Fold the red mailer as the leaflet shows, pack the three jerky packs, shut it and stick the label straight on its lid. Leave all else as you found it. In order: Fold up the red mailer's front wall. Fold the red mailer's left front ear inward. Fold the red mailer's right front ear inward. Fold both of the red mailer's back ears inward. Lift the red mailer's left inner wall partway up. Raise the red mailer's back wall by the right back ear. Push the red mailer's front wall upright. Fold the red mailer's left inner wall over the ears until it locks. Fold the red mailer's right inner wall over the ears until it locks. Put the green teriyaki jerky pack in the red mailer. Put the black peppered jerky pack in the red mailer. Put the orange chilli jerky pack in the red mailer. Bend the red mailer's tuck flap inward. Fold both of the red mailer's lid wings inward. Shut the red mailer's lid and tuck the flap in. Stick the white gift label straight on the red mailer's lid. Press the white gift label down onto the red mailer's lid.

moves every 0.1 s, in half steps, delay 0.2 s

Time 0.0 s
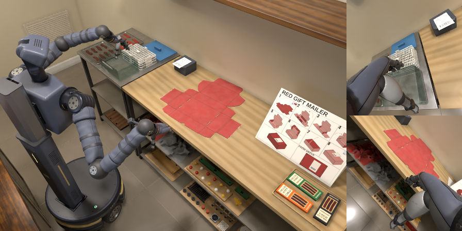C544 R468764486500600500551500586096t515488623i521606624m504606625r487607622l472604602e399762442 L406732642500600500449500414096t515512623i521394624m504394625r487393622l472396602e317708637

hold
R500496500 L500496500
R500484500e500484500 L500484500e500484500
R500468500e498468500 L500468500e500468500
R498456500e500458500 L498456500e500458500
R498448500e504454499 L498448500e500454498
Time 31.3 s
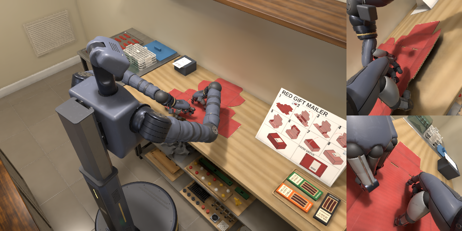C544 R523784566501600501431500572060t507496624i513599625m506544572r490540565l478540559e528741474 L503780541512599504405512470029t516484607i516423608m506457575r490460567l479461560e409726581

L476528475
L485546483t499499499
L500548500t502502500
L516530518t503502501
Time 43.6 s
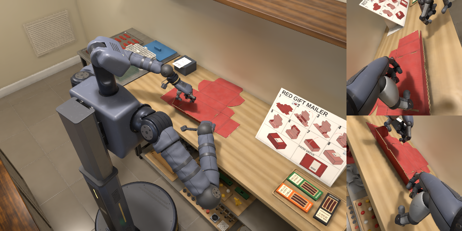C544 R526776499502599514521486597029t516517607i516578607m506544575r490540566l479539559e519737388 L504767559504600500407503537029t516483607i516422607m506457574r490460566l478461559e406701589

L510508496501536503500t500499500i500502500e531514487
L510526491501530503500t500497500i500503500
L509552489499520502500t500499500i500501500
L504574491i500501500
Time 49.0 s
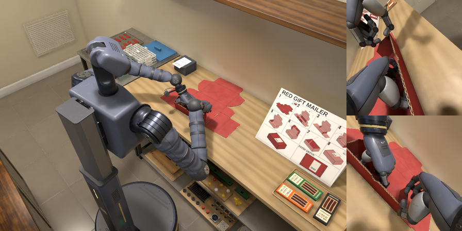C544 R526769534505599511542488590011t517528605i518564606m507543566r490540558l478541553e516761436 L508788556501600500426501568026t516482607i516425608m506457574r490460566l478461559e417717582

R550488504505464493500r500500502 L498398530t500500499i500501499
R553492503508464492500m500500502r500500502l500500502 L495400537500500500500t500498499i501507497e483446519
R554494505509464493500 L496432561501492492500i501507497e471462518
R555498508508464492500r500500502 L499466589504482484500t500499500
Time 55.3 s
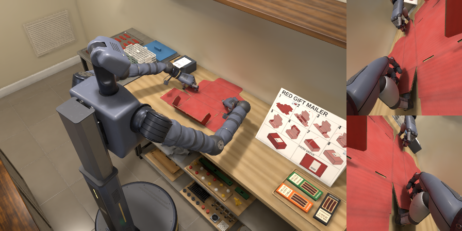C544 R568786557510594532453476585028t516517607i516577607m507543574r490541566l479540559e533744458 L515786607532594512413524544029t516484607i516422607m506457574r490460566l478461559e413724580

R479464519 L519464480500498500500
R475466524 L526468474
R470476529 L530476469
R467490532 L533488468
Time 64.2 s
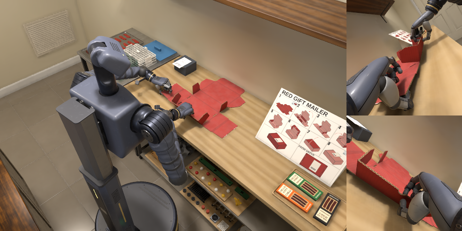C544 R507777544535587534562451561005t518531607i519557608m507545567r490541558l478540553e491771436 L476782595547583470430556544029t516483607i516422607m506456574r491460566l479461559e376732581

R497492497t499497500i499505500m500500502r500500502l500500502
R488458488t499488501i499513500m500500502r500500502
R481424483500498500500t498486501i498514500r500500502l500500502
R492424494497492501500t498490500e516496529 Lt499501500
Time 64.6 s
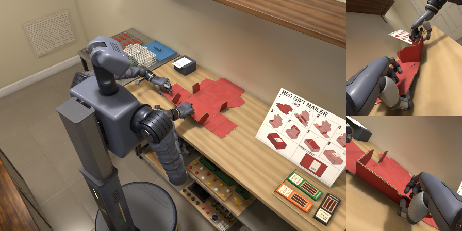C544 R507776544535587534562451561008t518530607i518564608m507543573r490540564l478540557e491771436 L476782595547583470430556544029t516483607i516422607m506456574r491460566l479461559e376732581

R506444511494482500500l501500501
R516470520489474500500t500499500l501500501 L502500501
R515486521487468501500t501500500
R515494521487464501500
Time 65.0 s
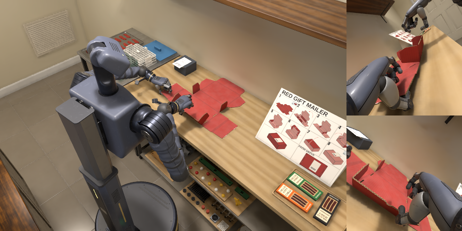C544 R505761543532588535557452567028t515517607i516577608m507543574r490540566l478539559e494771442 L476782595547583470430556544030t515484607i516422607m506456574r491460566l479461559e376732581

R516498524489464500500 Lt501500500
R517500527489464500500
R519500527487464501500
R519500527487464501500 Lt500499500
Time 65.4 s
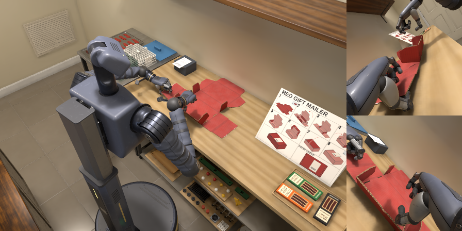C544 R508760548524591533538460583028t516517607i516577608m507543574r490540566l479539559e506766444 L476782595547583470430556544030t515484607i516422607m506456574r491460566l479461559e377732581

R519500527487464501500
R517500527487466501500
R517500527488466502500
R517500527488464502500
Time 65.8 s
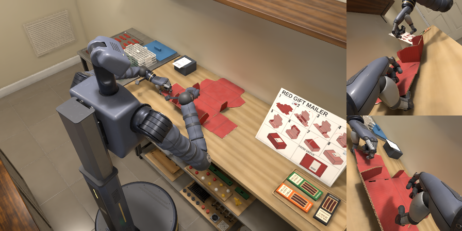C544 R512760554515595529513469594028t516517607i516577608m507543574r490540566l479539559e519758448 L476782595547583470430556544029t516484607i516422607m506456574r491460566l479461559e377732581

R517500527487464501500
R517500527487464501500
R517500527488464502500
R517500527488466502500
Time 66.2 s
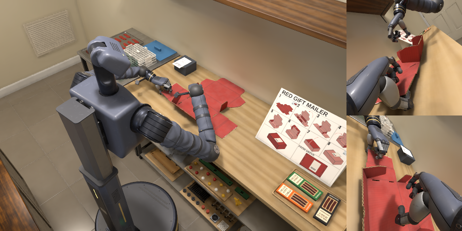C544 R515760560508597522488479597028t516517607i516577608m507543574r490540566l479539559e528750454 L476782595547583470430556544029t516483607i516422607m506456574r491460566l479461559e377732581

R514500528487466501500 Lt500500499
R512500527487464501500
R511502526487464501500
R509504525487464499500
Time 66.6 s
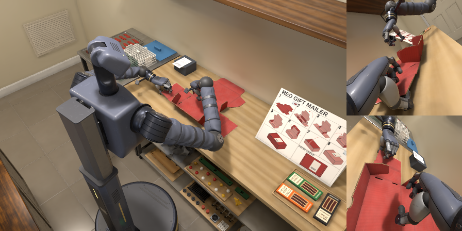C544 R519760566503599514462488592028t516517607i516577608m507543574r490540566l479539559e533741464 L476782595547583470430556544029t516483607i516422607m506456574r491460566l479461559e377732581

R509508525489466500500
R505516530489470500500
R499530539491476501500
R481554544496486500500 Lt500501500
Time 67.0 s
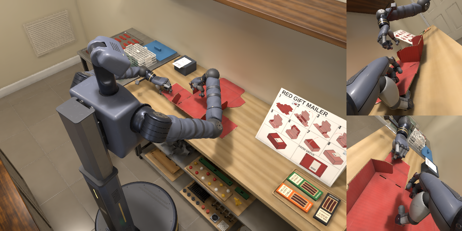C544 R521762571500600504439497579028t516517607i516577608m507543574r490540566l479539559e532734476 L476782595547583470430556544029t516483607i516422607m506456574r491460566l479461559e377732581

R468576545t500501499i500499499
R467592538501500498500t500504499i500497499m500500499r500500499
R474592526t500501500i500499500m499500500r499500500
R486558512t500504499i500497499m500500499r500500499
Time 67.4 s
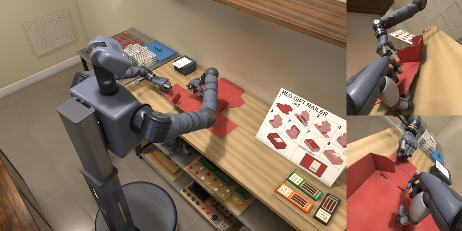C544 R517773580499600499429500571028t516517607i516577608m507543574r490540566l479539559e525731489 L476782595547583470430556544029t516484607i516422607m506456574r491460566l479461559e377732581

R497518503t500499500i500500501m500500501r500500501
Lt499501500
R501500498
R501502498
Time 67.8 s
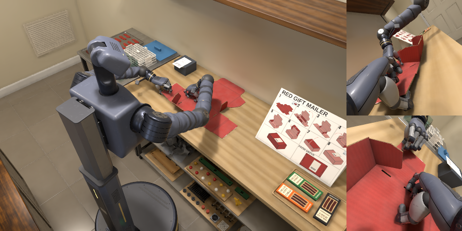C544 R514785584499600500429500571023t516520606i516575607m506543574r490540566l479539559e519733492 L476782595547583470430556544030t516484607i516422607m506456574r491460566l479461559e377732581

R504510500500502500500
R507520499500506500500 Lt500499499
R508524497500508500500 Lt501499500
R508524497500506500500i500500499
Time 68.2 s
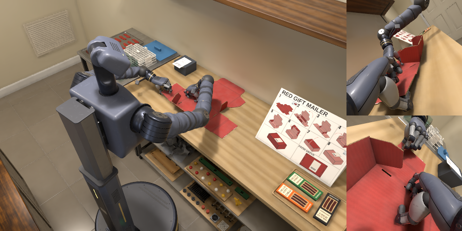C544 R514786584500600500430500571026t516518606i516576608m506543574r490540566l479539559e519734492 L476782595547583470430556544030t515484607i516422607m506456574r491460566l479461559e377732581

R508522497
hold
Ri500500501
Lt500500499
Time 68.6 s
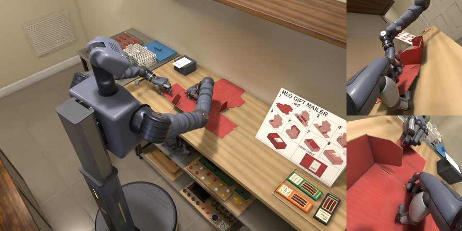C544 R515788584499600501433499574025t516519606i516576607m506543574r490540566l479539559e518735492 L476781594548583471430556544029t516484607i516422607m506456574r491460566l479461559e377732581

Rt499498501i499500502 L506498502500502500500
L516482503497506497500
L526462500494508493500
Rt499498501 L527448492493506491500
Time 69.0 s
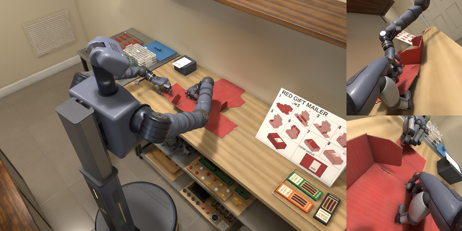C544 R515788584500600500433500574025t517519606i517575607m506543574r490540566l479539559e518735492 L476781594547583470430556545029t516484607i516422607m506456574r491460566l479461559e377732581

L526442485492502488500e501506498
Ri499501502 L528440475491500490500
Rt498498501 L531442468492502492500
Ri499502502 L538450462495508496500t499500500
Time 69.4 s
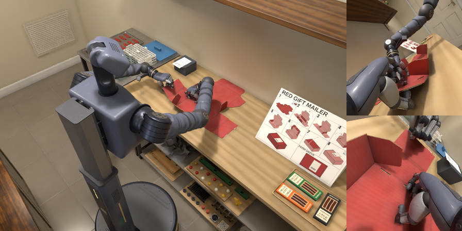C544 R515788584500600501433499574025t517519606i516575607m506543574r490540566l479539559e518735492 L481770592552578464436563545029t516484607i516422607m506456574r491460566l479461559e379732581

L542458457499514497500
L540468456500518500500
Rt499497501 L536478461499520502500e543488507
Ri499505502 L529488471500518500500e540490504
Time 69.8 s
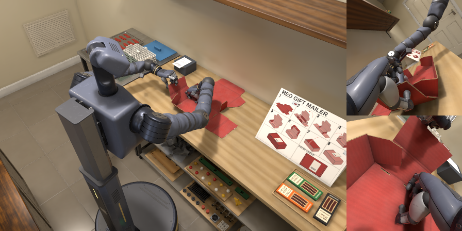C544 R515788584499600502433498574024t516519607i516573608m506543574r490540566l479539559e519735491 L488759583553574459442567546030t516484607i516422607m506456574r491460566l479461559e382731582

Rt499496501 L522496479500512500500t500499499e530496500
Ri499506502 L519502480499510502500e527498498
Rt500495500i499506501 L521504481499510502500e527498498
Ri499507501 L523508481501506503500
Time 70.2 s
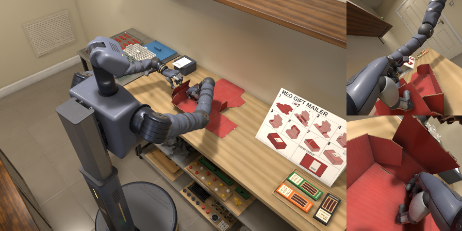C544 R516788584499600502433498574023t516520607i517573608m506543574r490540566l479539559e519735491 L494755576547575453448566553030t515484607i516422607m506456574r491460566l479461559e390729583

L523510481t501500500
Rt500494501i498508502 L520514483501500503500
R501522498t501494501 L518518484503500503500
Ri498508502 L517522485505500504500
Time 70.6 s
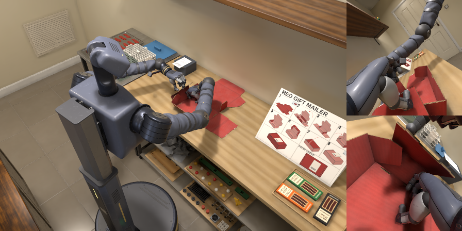C544 R516788584499600502433498574023t516520606i517573607m506543574r490540566l479539559e519735491 L498756571544576452449565556029t516483607i516422607m506456574r491460566l479461559e395729582

Ri498509502 L516522487
Rt501493501 L511516494502500501500
Rt502492501i498509502 L508512497
Lt500501500
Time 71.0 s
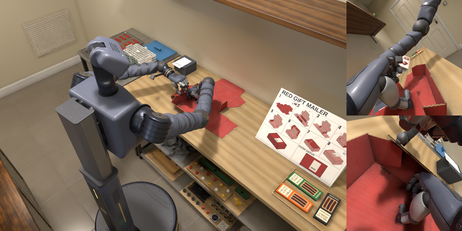C544 R516788583499600501433498574023t516520606i516574607m506543574r490540566l479539559e519735491 L501759567542578454448562558029t516483606i516422607m506456574r491460566l479461559e398730582

Rt503491501
Rt503490501 L503508503499500502500
Ri498509502 L483496525509496510500t499501500
R500518500t503488501i498512502 L464480550518492519500t499505504i499496504e462450529
